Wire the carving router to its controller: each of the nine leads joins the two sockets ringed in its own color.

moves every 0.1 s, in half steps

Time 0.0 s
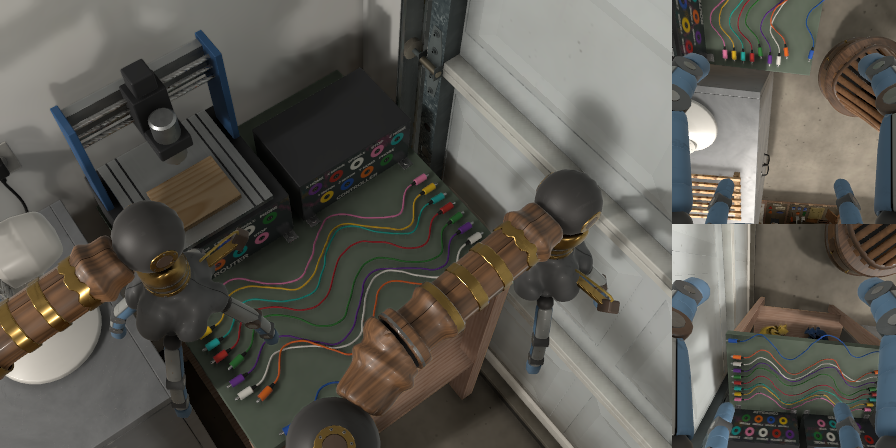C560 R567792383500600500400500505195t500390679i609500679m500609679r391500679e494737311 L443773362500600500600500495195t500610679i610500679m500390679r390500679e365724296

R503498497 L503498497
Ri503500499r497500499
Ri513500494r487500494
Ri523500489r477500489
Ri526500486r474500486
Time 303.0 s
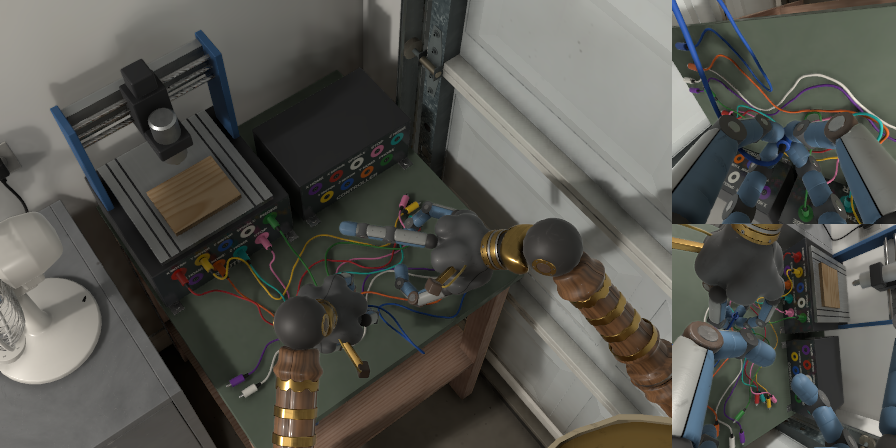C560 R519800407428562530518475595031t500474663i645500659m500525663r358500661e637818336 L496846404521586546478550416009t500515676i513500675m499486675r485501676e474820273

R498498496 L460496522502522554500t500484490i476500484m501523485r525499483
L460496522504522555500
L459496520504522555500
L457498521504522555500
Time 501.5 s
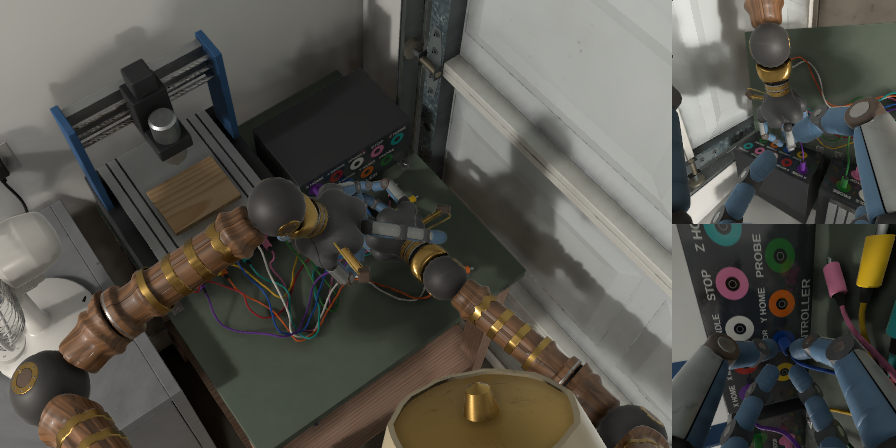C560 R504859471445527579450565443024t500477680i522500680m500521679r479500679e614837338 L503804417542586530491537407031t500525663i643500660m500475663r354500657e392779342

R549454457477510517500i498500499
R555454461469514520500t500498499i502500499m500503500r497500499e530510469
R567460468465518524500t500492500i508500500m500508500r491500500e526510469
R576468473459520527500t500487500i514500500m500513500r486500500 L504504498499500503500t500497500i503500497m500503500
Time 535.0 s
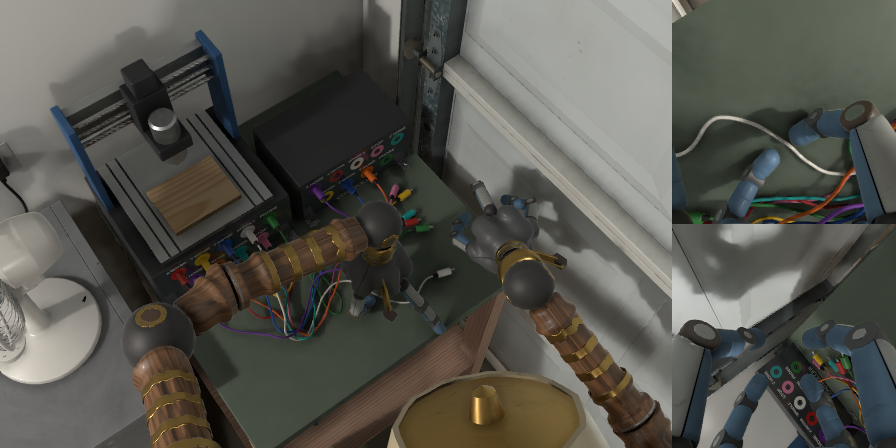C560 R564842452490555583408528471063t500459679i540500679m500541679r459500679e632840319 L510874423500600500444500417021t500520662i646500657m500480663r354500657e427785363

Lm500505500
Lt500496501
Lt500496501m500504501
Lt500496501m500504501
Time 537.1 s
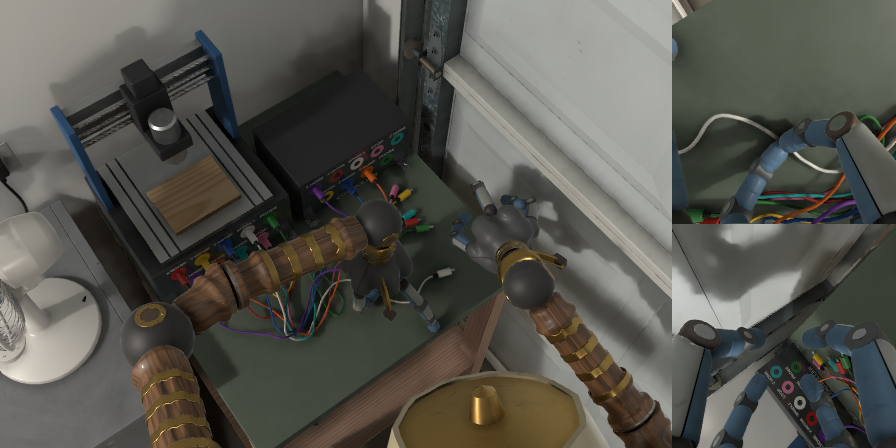C560 R564842452490555583408528471063t500459679i540500679m500541679r459500679e633840319 L510872423500600500444500417000t500507664i631500668m500492664r361500663e426785363

L498448495501498497500i493500505r508500506e486474504
L495430493502496495500i494500504r508500505
L488420492504492489500i494500504r508500505
L483418486505486482500i493500504r508500505
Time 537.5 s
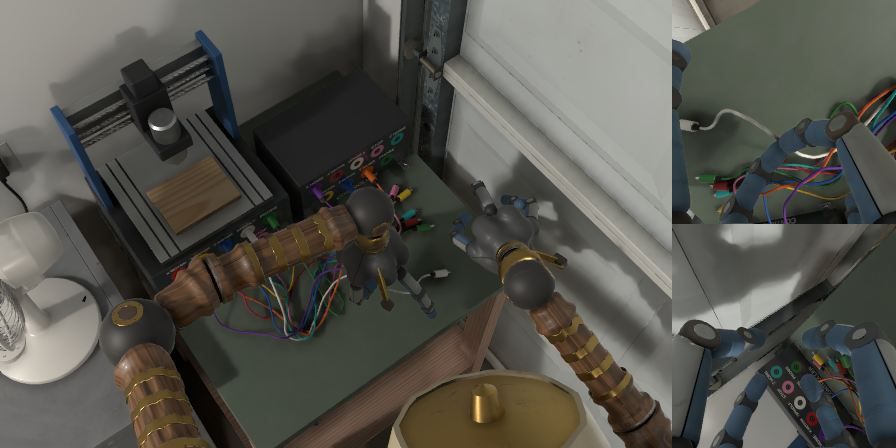C560 R564842452490555583408528471063t500459679i540500679m500541679r459500679e633841319 L509857422505600503449506414000t500507664i624500673m500492664r371500669e420779362

L477422482509480476500i493500504r508500504e427498458
L471428480513476470500i493500504r507500504e418512442
L472436482512476468500i494500503r506500504e421524434
L478444484510478469500r505500503e438530438
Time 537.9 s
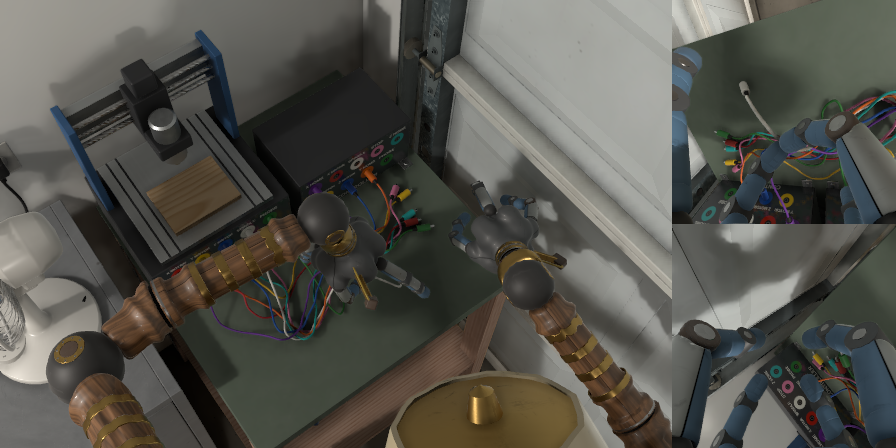C560 R563841452490555583409528471063t500459679i540500679m500541679r459500679e633841319 L504842419525596515467523408000t500507664i616500677m500492664r379500674e403781351

R494494492490504507500 L485456487508482474500r506500503e455528448
R483490481474512520500 L492464491507486482500
R473486475463518530500 L496472495505490487500
R470486472458520534500 L497476497505492491500
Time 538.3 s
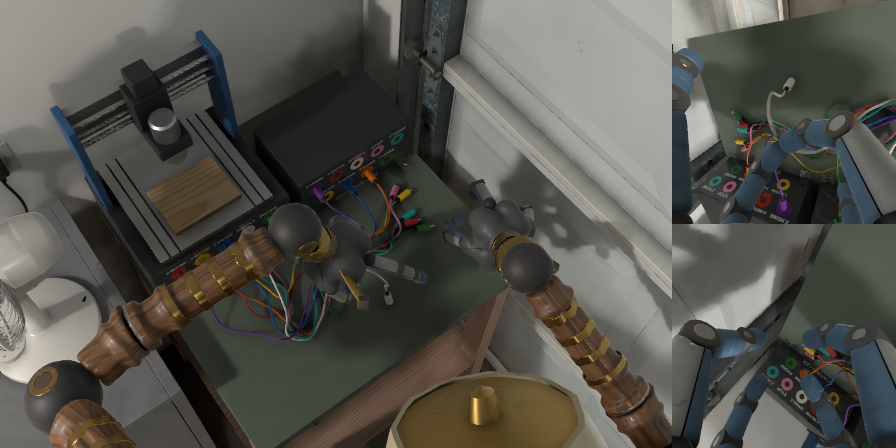C560 R559840448488569571403507477063t500459679i540500679m500541679r459500679e630839325 L502834418535591523480531407000t500507664i615500677m500492664r384500676e395786341

R470486472458520534500 L498478496503494492500r501500501
R470486472457520532500 L501478497503494492500
R472486471457518532500 L501476497503494492500
R472486471458518534500 L501476497503494492500
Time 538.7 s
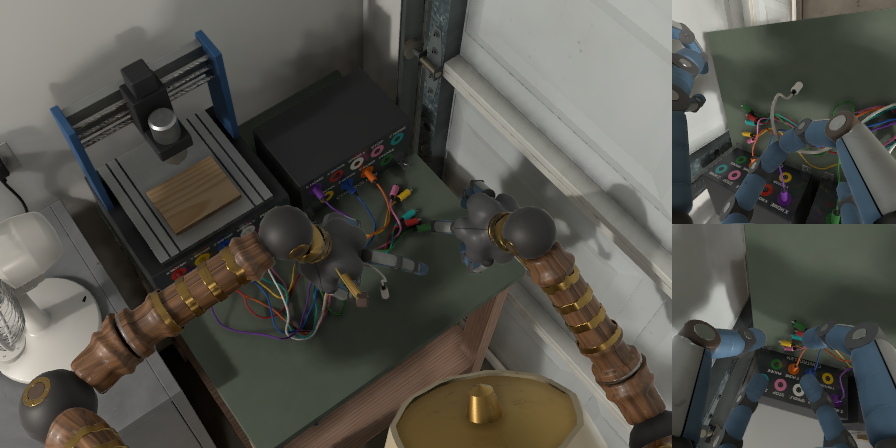C560 R552838441477584549403477494063t500459679i540500679m500541679r459500679e624834336 L502829418540588527487534407000t500507664i615500677m500492664r384500677e393788338

R473486473460520533500 L501472497504496494500
R473488473459520531500 L500466496502496495500e493492499
R475488472457518532500 L499458498502496495500e493482503
R475488472458518534500 L499450498
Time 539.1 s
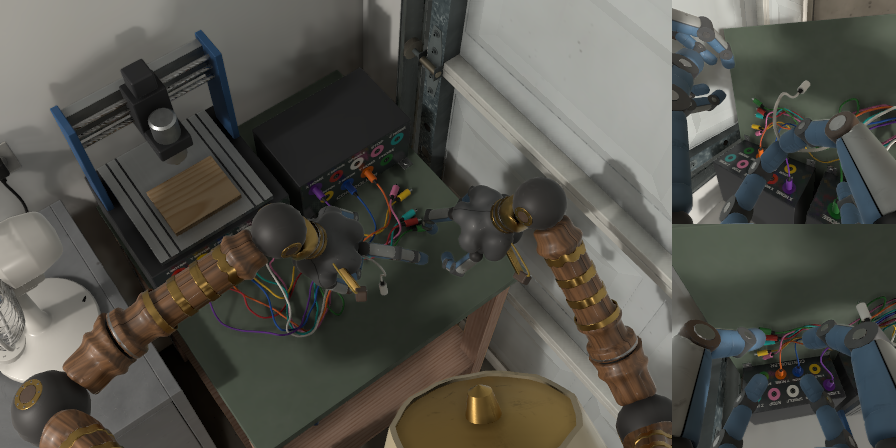C560 R545835434461588527412456519063t500459679i540500679m500541679r459500679e620832342 L502821418542586530491536407000t500507664i615500677m500492664r384500677e391786337

R475488472458520534500 L501442497
R474490470458520534500e485500506 L503438497
R475492472460518533500 L503450497
R475492472460518533500 L501476497
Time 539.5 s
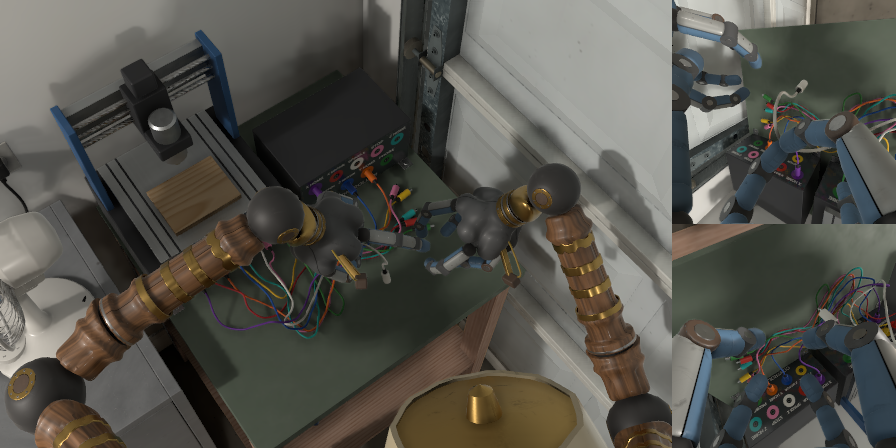C560 R539833428442581507430446547063t500459679i540500679m500541679r459500679e616833343 L502810418542586529491536407000t500507664i615500677m500492664r384500677e390780340

R474492470460518533500 L502494499
R474490470460518533500
R481494476468514527500
R491496489486506513500
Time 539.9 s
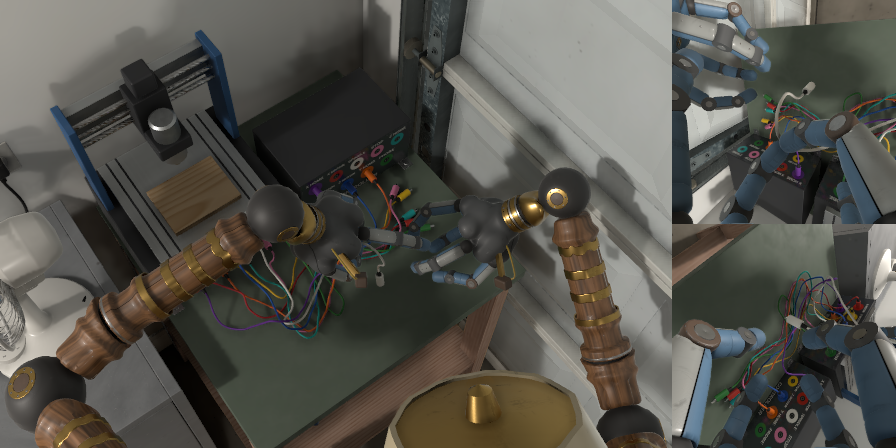C560 R533831422426567496449448568063t500459679i540500679m500541679r459500679e612837339 L502810418542586529491536407000t500507664i615500677m500492664r384500677e391780340

R498498496497502503500
hold
hold
hold
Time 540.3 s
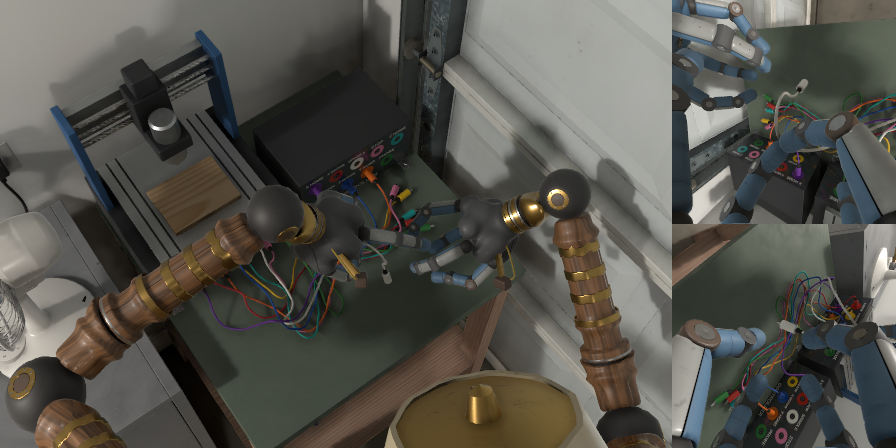C560 R533831422426567496449448569063t500459679i540500679m500541679r459500679e611837339 L502810418542586529491536407000t500507664i615500677m500492664r384500677e391780340

hold
hold
hold
hold
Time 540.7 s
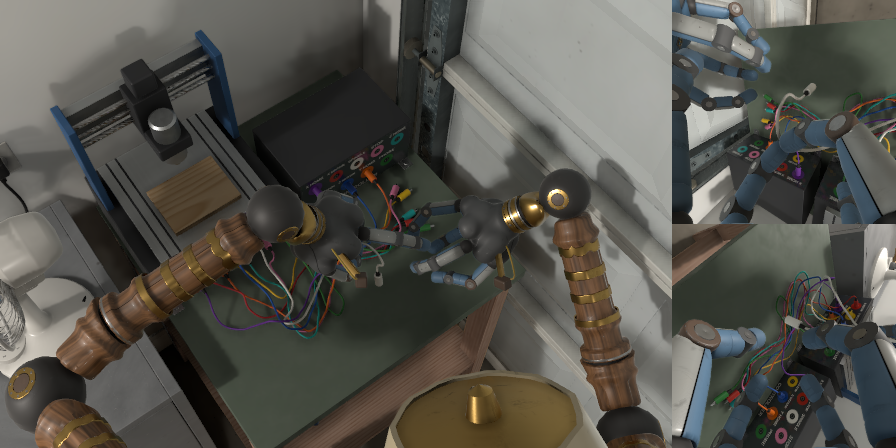C560 R533831422426567496449448568063t500459679i540500679m500541679r459500679e611837339 L502810418542586529491536407000t500507664i615500677m500492664r384500677e391780340

hold
hold
hold
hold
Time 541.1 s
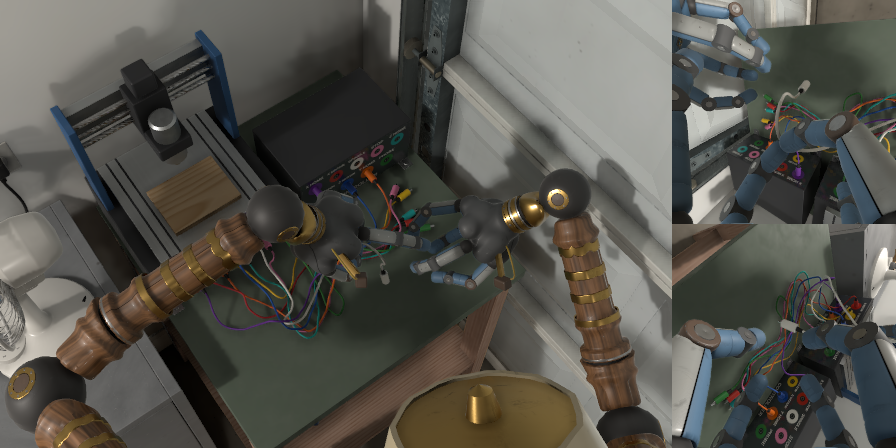C560 R533831422426567496449448568063t500459679i540500679m500541679r459500679e611837339 L502810418542586529491536407000t500507664i615500677m500492664r384500677e391780340

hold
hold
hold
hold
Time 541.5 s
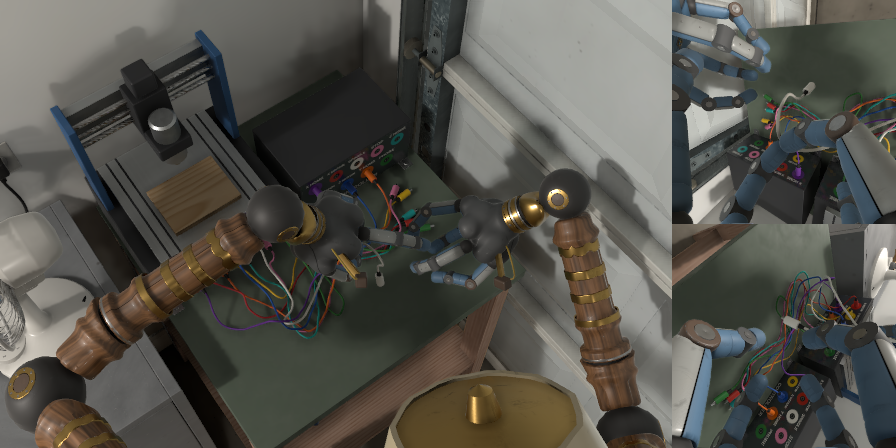C560 R533831422426567496449448568063t500459679i540500679m500541679r459500679e611837339 L502810418542586529491536407000t500507664i615500677m500492664r384500677e391780340

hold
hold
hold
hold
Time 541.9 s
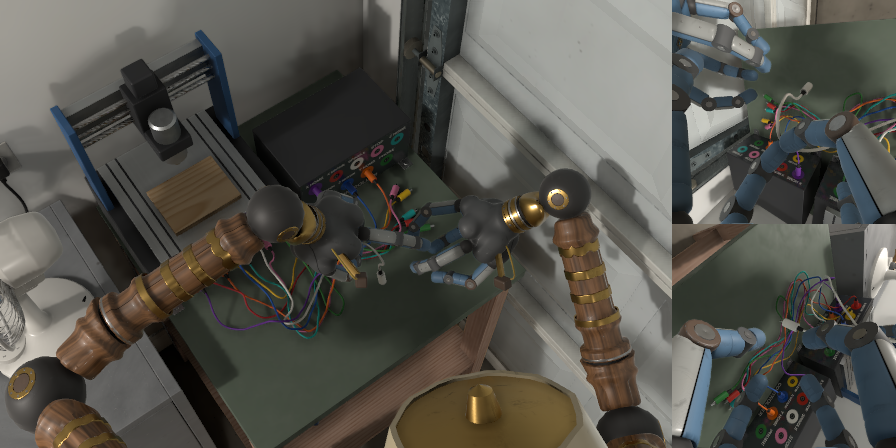C560 R533831422426567496449448568063t500459679i540500679m500541679r459500679e611837339 L502810418542586529491536407000t500507664i615500677m500492664r384500677e391780340

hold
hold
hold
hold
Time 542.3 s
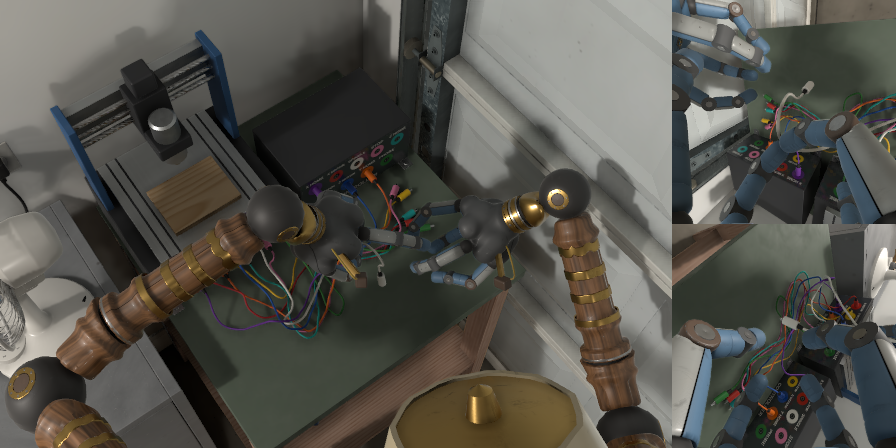C560 R533831422426567496449448568063t500459679i540500679m500541679r459500679e611837339 L502810418542586529491536407000t500507664i615500677m500492664r384500677e391780340

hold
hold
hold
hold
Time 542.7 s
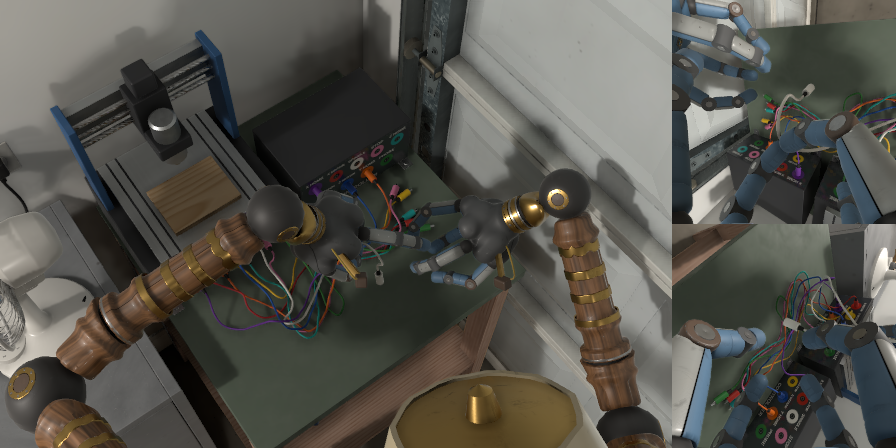C560 R533831422426567496449448568063t500459679i540500679m500541679r459500679e611837339 L502810418542586529491536407000t500507664i615500677m500492664r384500677e391780340

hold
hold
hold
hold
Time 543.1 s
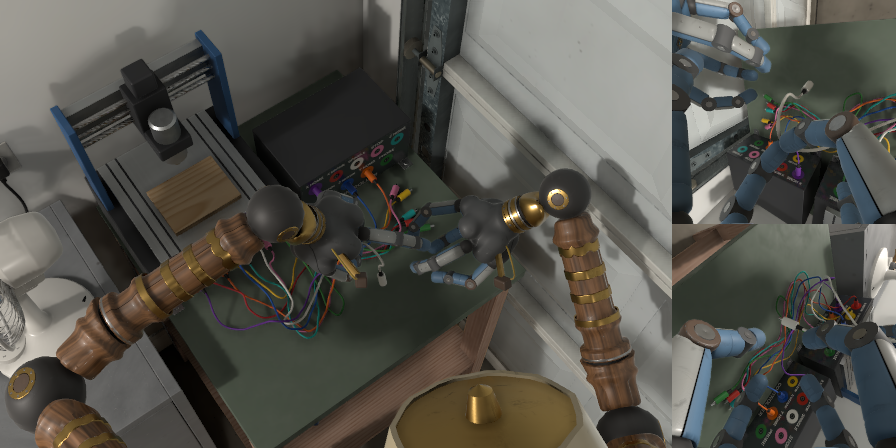C560 R533831422426567496449448568063t500459679i540500679m500541679r459500679e611837339 L502810418542586529491536407000t500507664i615500677m500492664r384500677e391780340

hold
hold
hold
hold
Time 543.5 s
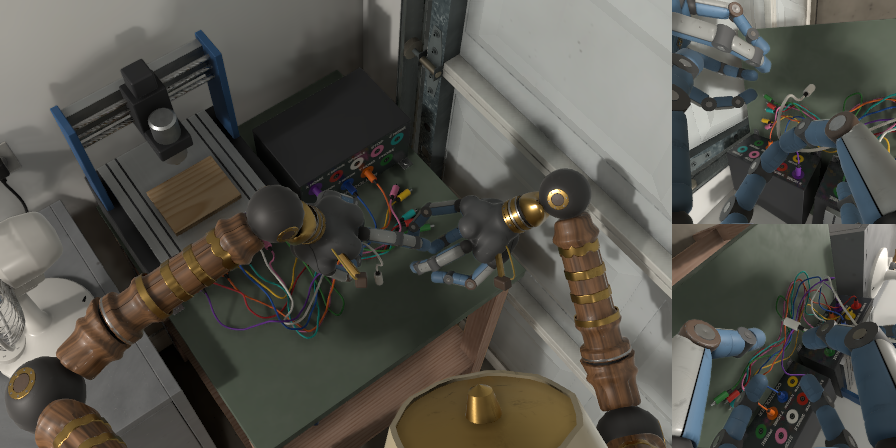C560 R533831422426567496449448568063t500459679i540500679m500541679r459500679e611837339 L502810418542586529491536407000t500507664i615500677m500492664r384500677e391780340

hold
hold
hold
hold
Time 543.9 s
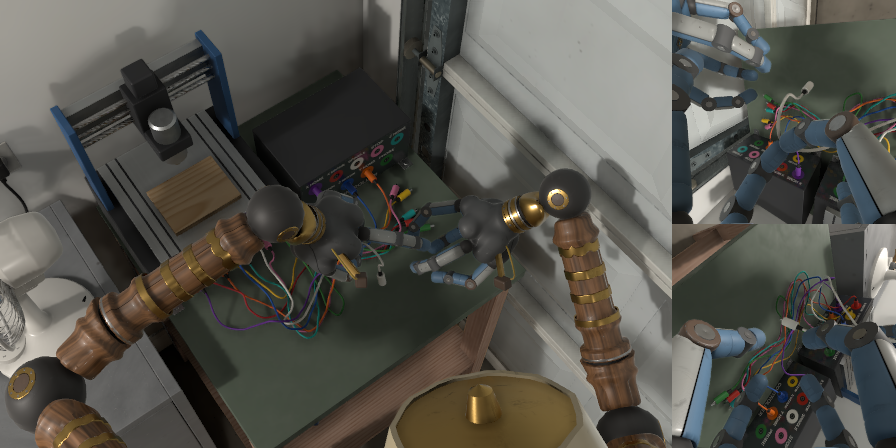C560 R533831422426567496449448568063t500459679i540500679m500541679r459500679e611837339 L502810418542586529491536407000t500507664i615500677m500492664r384500677e391780340

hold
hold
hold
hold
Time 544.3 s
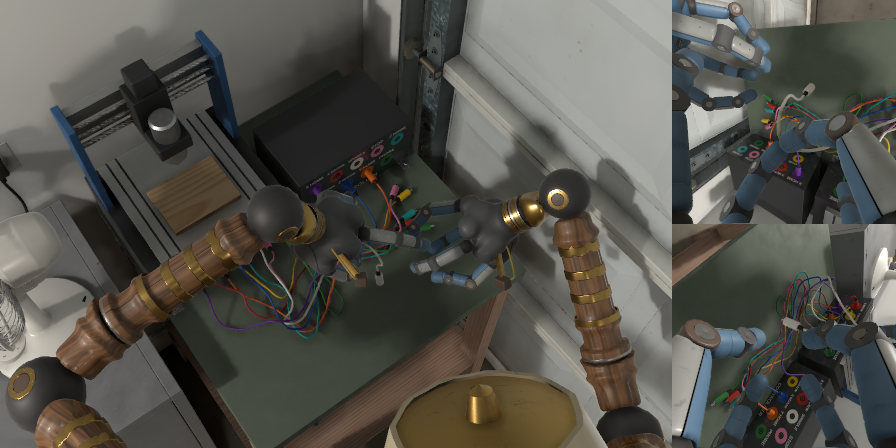C560 R533831422426567496449448568063t500459679i540500679m500541679r459500679e611837339 L502810418542586529491536407000t500507664i615500677m500492664r384500677e391780340

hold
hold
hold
R485506506499478492500
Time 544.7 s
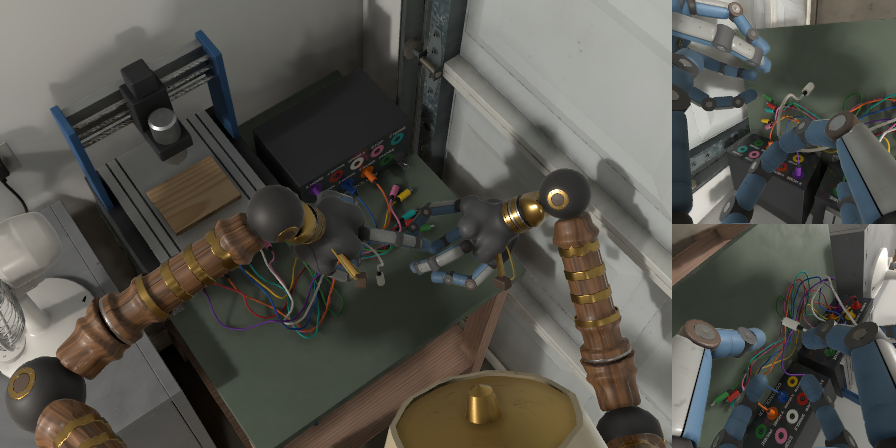C560 R533832422427568495447448567063t500459679i540500679m500541679r459500679e611837339 L502810418542586529491536407000t500507664i615500677m500492664r384500677e391780340

R470514516496456486500
R463516521495448485500e503406606
R464516518496448482500e498398604
R468514516499450483500e483392599
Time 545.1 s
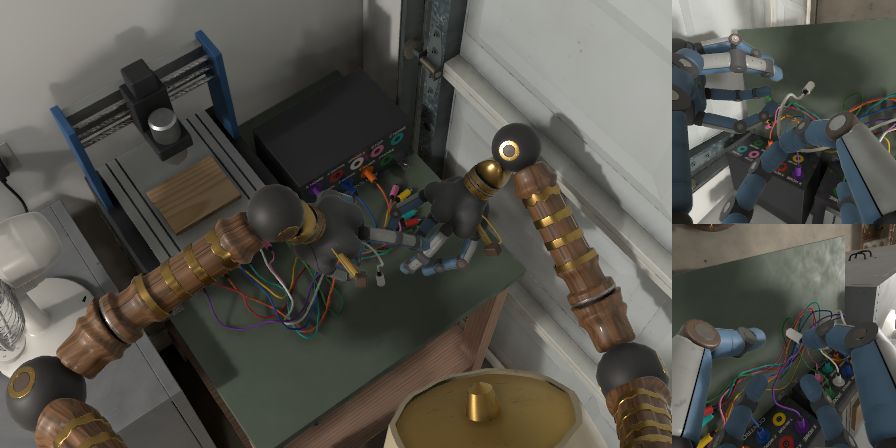C560 R525836426444575466419459542063t500459679i540500679m500541679r459500679e611819359 L502811418542586529491536407000t500507664i615500677m500492664r384500677e391780340

R466514513497450484500e468388591
R469512509498456486500e461390580 L500496496
R469512505499462487500e452402565
R474512496500470489500e452426545
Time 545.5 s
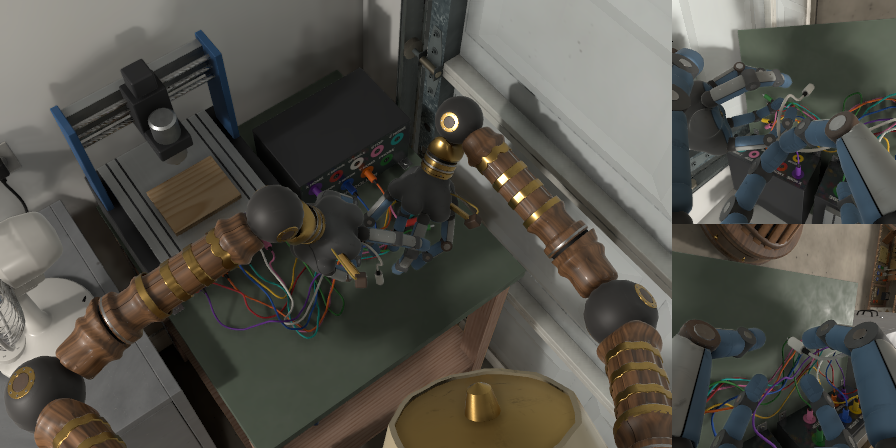C560 R519839428466579449406468514063t500459679i540500679m500541679r459500679e603797376 L502810418542586529491536407000t500507664i615500677m500492664r384500677e390780340

R478512486500476491500t500503500i498500500m500498500r503500500e460450529
R481510476501482493500t500508500i492500500m500492500r508500500e473466518
R481510471500486496500t500512500i489500500m500489500r512500500e481474513
R482510469500488496500t500512500i488500500m500488500r512500500e484478509
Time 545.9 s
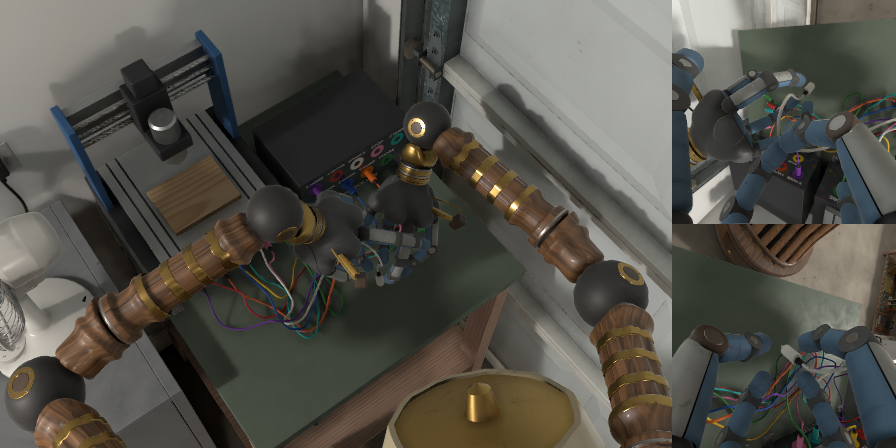C560 R515842423477580444404473501044t500469679i532500679m500533679r468500679e598789381 L502810418542586529491536407000t500507664i615500677m500492664r384500677e390780340

R484510470498490496500t500505500i495500500m500495500r505500500e486480508
R491504480499494498500t500505500i495500500m500495500r506500500e491486504
Rt500505500i495500500m500495500r505500500
R504498498t500505500i495500500m500495500r506500500
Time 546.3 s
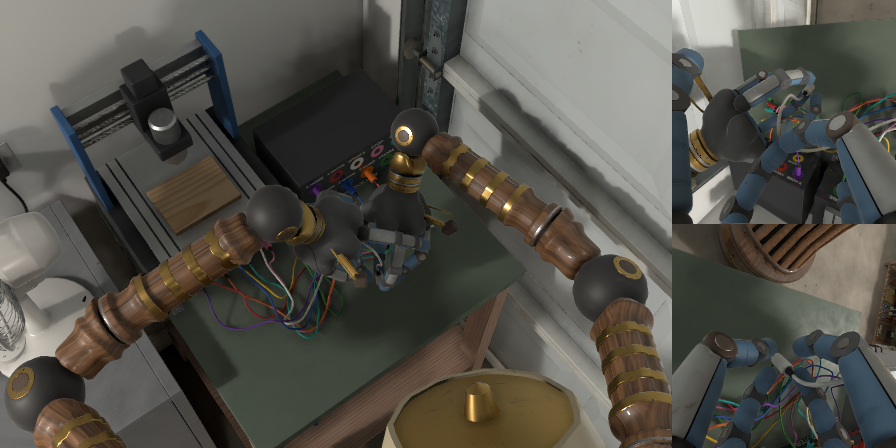C560 R513844419480580444403475497030t500476679i525500679m500526679r475500679e598786382 L502810418542586529491536407000t500507664i615500677m500492664r384500677e390779340

Rt500505500i494500500m500495500r506500500
Rt500505500i494500500m500495500r506500500
Rt500505500i494500500m500494500r506500500
Rt500506500i494500500m500494500r506500500
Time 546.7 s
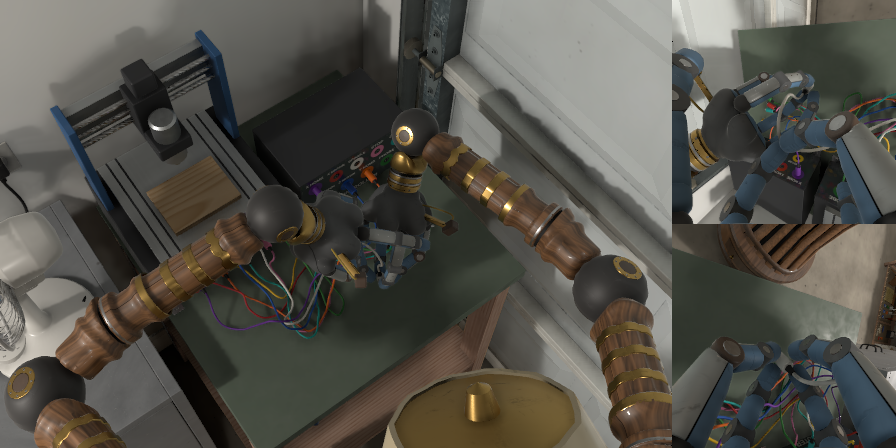C560 R513844420480580443403474498018t500483679i519500679m500520679r482500680e597786382 L502810418542586529491536407000t500507664i615500677m500492664r384500677e390780340

Rt500506500i494500500m500494500r506500500
Rt500506499i494500499m500494499r507500499
Rt500505497i493500496m500493496r507500496
Rt500512492i482500489m500482489r519500488
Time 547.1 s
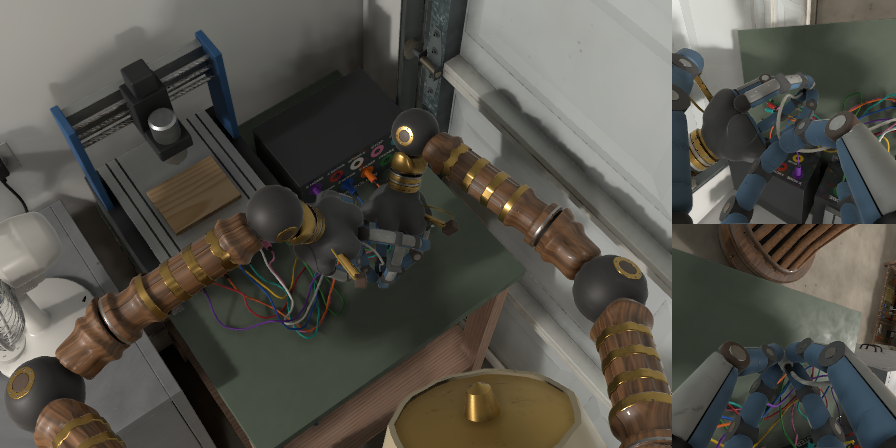C560 R513844420480580443403474498012t500486679i515500679m500517679r485500680e597786382 L502810418542586529491536407000t500507664i615500677m500492664r384500677e390780340

Rt500520487i472500481m500472481r529500480
Rt500522486i469501479m500469479r532500477
Rt500521486i470501479m500470480
Rm500471480
hold
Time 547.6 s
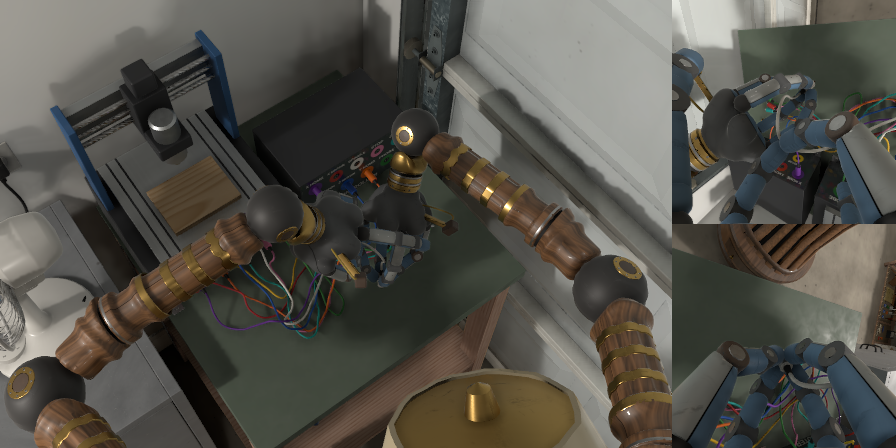C560 R513844420480580443403474498009t500487678i514500678m500515678r486500679e597786382 L502810418542586529491536407000t500507664i615500677m500492664r384500677e390780340

hold
L494502492499494503500t500493493i503500499m500511490r497500498
R502498499503498503500 L484504483498488505500t500503497i515500492m500500495r486500492
R501498508520494515500 L471502474498484510500t500514499i524500485m500487498r476500485
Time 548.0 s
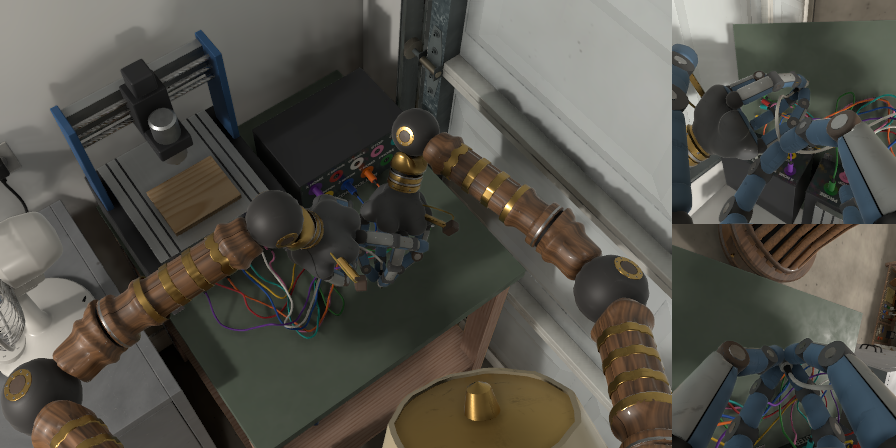C560 R513844420479581445404472495009t500487678i514500678m500515678r486500679e598786382 L499811416538587531496535406000t500509662i624500673m500491661r376500673e390779339

R500498520539492529500 L459498466497478512500t500516500i521500486m500483500r479500487e482478488
R502498523548490534500 L450496456494472516500t500514501i515500489r486500490e480470489
R502500523548490534500 L444494453493468518500i509500493r491500493e481466491
R502502525547490536500 L439494450494466520500i506500495r494500495e481466491
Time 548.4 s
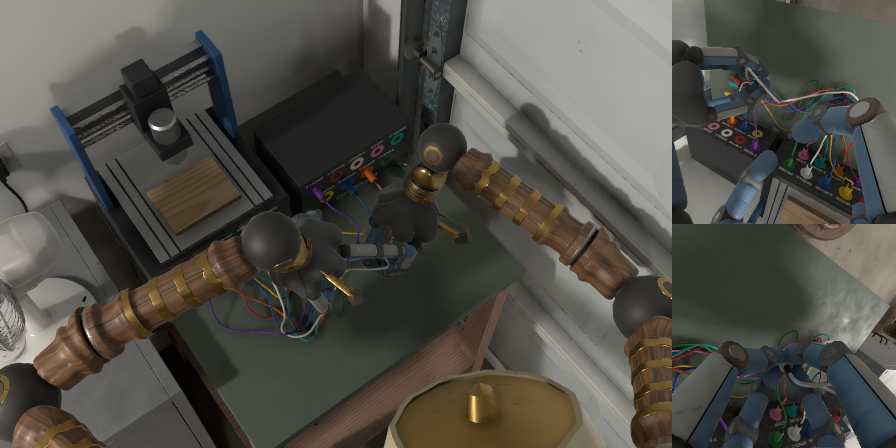C560 R512844427462588473414455476009t500487678i514500678m500515678r486500679e613793376 L487810407520592534512532406031t500526662i644500659m500475663r356500659e384774336

R501502526547490536500 L440494454494466520500e485466496
R501502526548490535500r531498477 L464496472495478513500
R501504526548490534500m500470480r531500478e549560443 L489498490
R501504528547490532500e540560441
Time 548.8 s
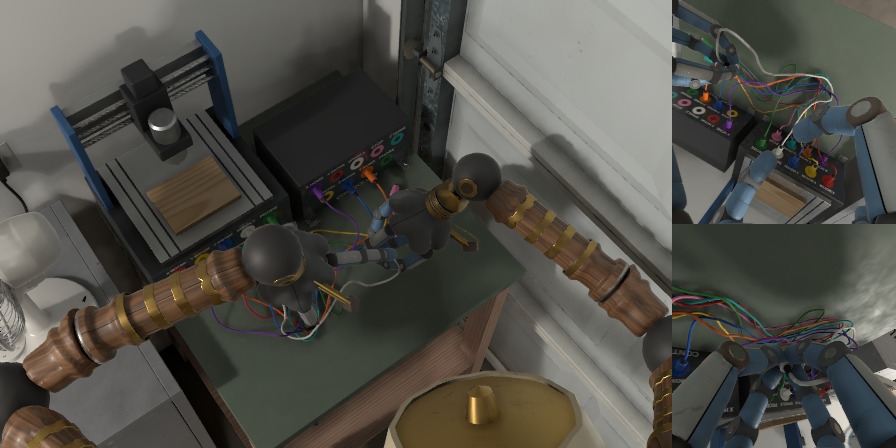C560 R511845434441581499430448451008t500487678i514499678m500515678r486500679e626805365 L480810402509594534522531408032t500526663i646500657m500475663r354500658e382769334

R502504530548490529500e529560441
R503504531549490522500e520552447
R507504536551492511500e515540459
R510504542551496497500e508524474
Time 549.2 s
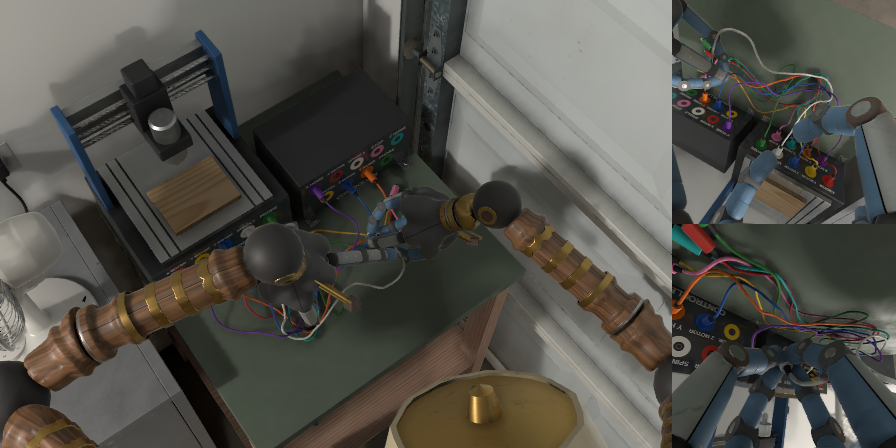C560 R512845443431569522440463429008t500487678i514499678m500515678r486500679e632815354 L480810402509594534522531408032t500526663i646500657m500475663r354500658e382769335

R511504545552498488500e507512486
R510504548553500481500e504504494
R513504549555502476500
R515504550554504474500
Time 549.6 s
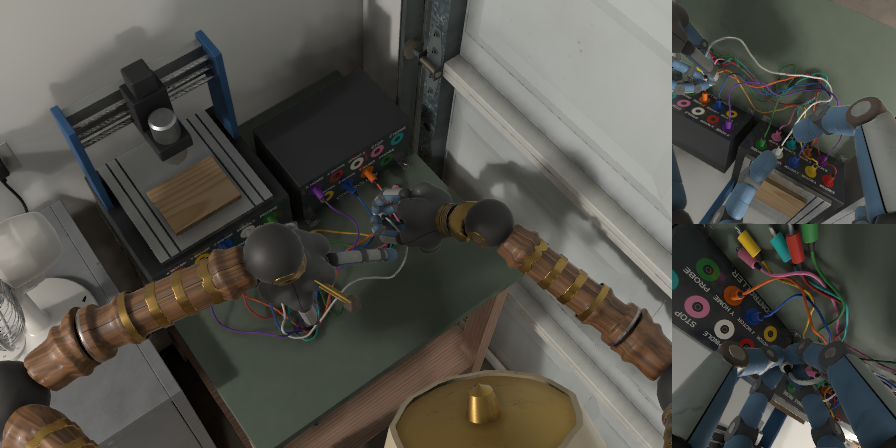C560 R515846455442565549438503422008t500487678i514499678m500515678r486500679e633817352 L480810402509594534522531408032t500526663i646500657m500475663r354500658e382769335

R514504551555502476500
R511504550556502478500
R505508546555500480500
R496510541554496485500
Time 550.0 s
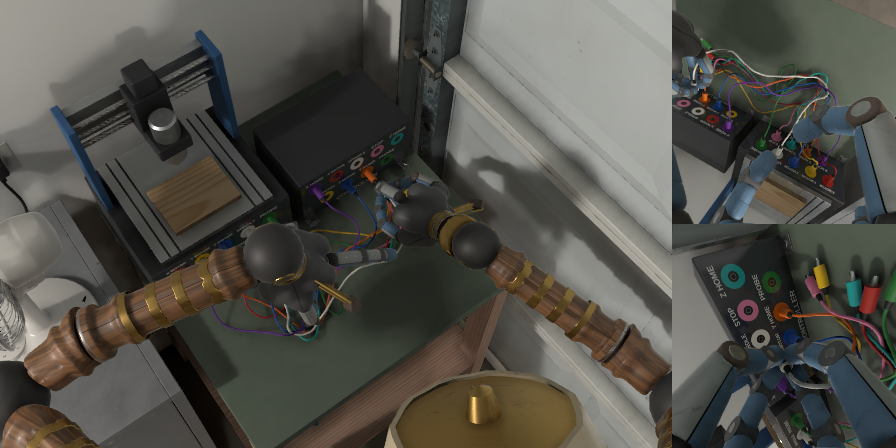C560 R516847467450549572442543431008t500487678i514499678m500515678r486500679e631822348 L480810402509594534522531408032t500526663i646500657m500475663r354500658e382769335

R486512537555492491500
R476516530556486497500
R470518522553484501500
R481512511533490501500
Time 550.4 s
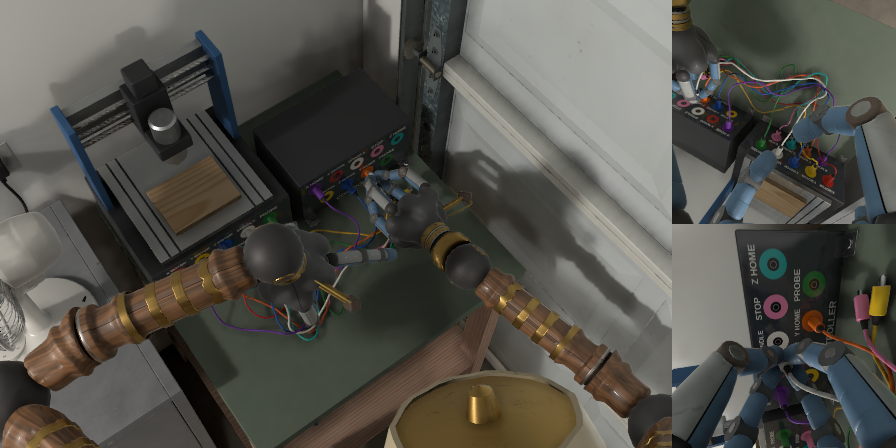C560 R511849473443521580450568447008t500487678i514500678m500515678r486500679e624831342 L480810402509594534522531408032t500526663i646500657m500475663r354500658e382769335

hold
R501500497503500501500
R501500497
hold
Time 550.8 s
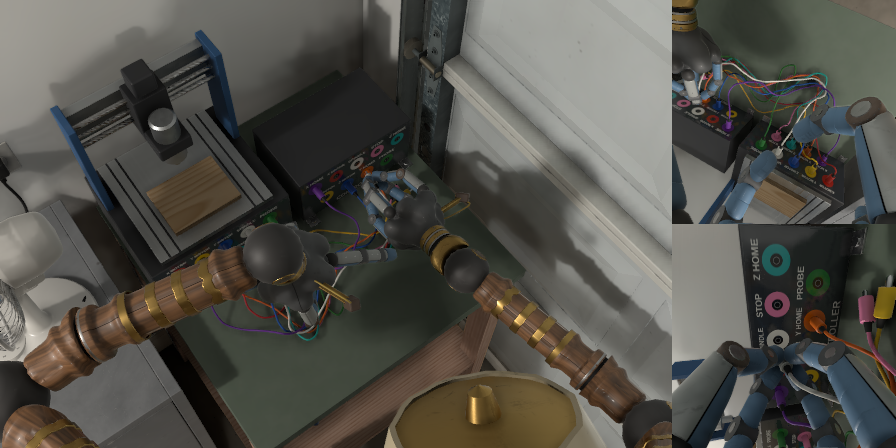C560 R511849473443519580450569448008t500487678i514500678m500515678r486500679e622833340 L480810402509594534522531408032t500526663i646500657m500475663r354500658e382769335

hold
hold
hold
L503498497
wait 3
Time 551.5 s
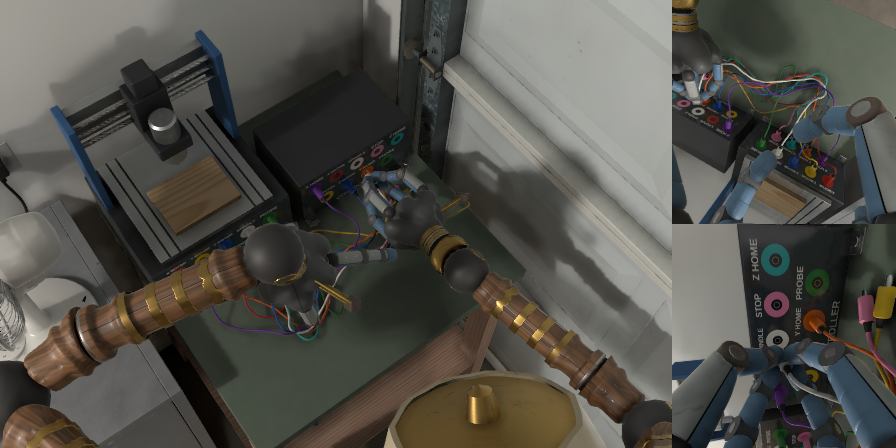C560 R511849473443519580450569448008t500487678i514500678m500515678r486500679e621833340 L480810402509594534522531408032t500526663i646500657m500475663r354500658e382769335

R493498510
R487498519
R484498522500502500500
R484498522
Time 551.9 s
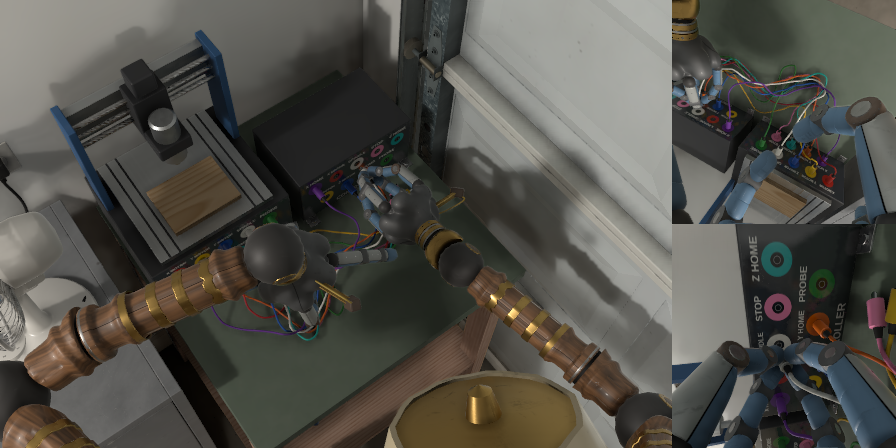C560 R508849477443519580449569448008t500487678i514500678m500515678r486500679e618832343 L480810402509594534522531408032t500526663i646500657m500475663r354500658e382769335

R485498520503502501500
R490496517
R494496511
hold
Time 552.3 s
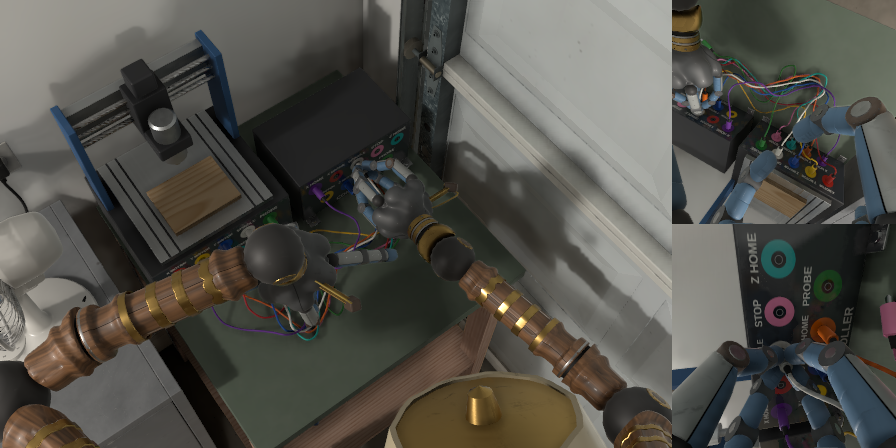C560 R506850480444518581449569449008t500488678i514500678m500515678r486501679e614832345 L480810402509594534522531408032t500526663i646500657m500475663r354500658e382769335

hold
R498494505
R495496509
R494496511
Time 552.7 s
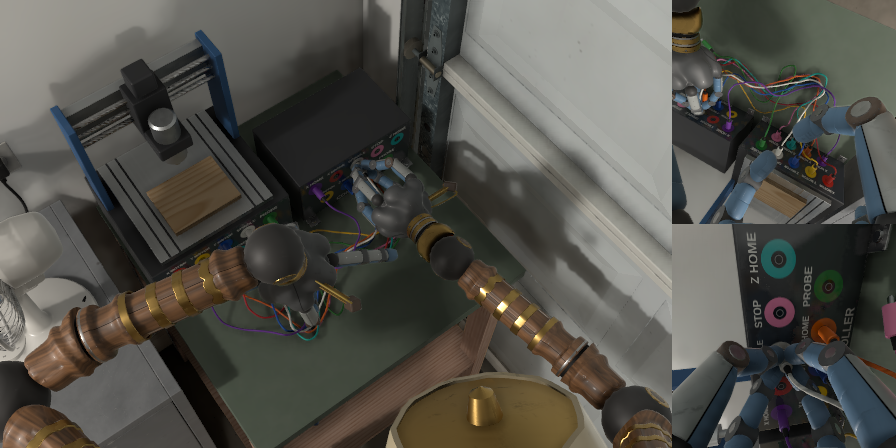C560 R505850481444518581449569449008t500488678i514500678m500515678r486501679e614831346 L480810402509594534522531408032t500526663i646500657m500475663r354500658e382769335

R493496514500500500500
R488496518497500497500
R486498522494500496500
R487500525500494500500
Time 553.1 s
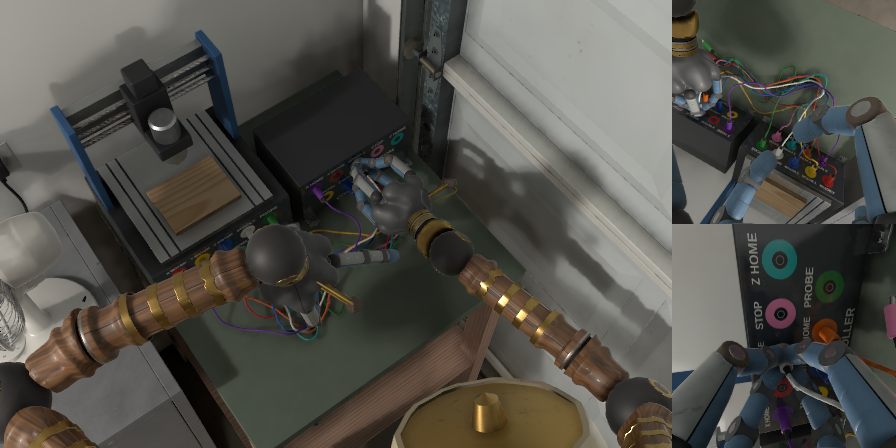C560 R505849482444521580450568447008t500488678i514500678m501515677r487501678e615828349 L481810401509594534522531408032t500526663i646500657m500475663r354500658e382769335

R488504527506490504500
R485504526511498506500
R482506523512510508500
R481504521503516501500
